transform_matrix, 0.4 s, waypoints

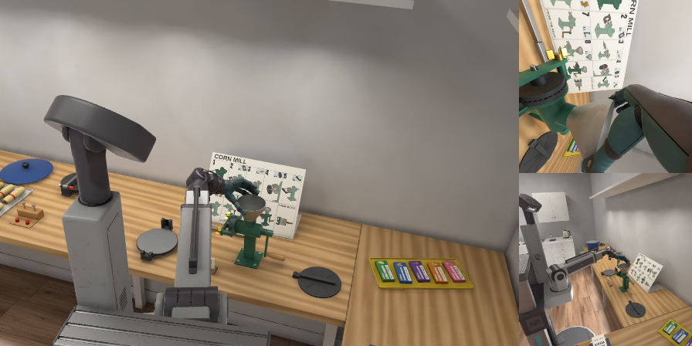R 660 -64 265, -14 -80 -58, 99 -16 -1, 93, tips 15 -14 120, 21 106 118, 4 105 123, -12 99 119, -28 98 100. Base. Camera -830 -231 1285, 86 8 -51, 12 -99 5
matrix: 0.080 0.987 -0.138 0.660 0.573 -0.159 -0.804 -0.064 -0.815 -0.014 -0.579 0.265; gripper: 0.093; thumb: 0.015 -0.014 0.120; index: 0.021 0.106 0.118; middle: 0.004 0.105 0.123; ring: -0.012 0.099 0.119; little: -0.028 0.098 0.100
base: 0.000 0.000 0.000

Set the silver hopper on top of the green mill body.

matrix: 0.085 0.987 -0.135 0.660 0.576 -0.159 -0.802 -0.064 -0.813 -0.009 -0.582 0.264; thumb: 0.015 -0.016 0.119; index: 0.021 0.108 0.118; middle: 0.004 0.107 0.122; ring: -0.012 0.102 0.119; little: -0.028 0.099 0.099
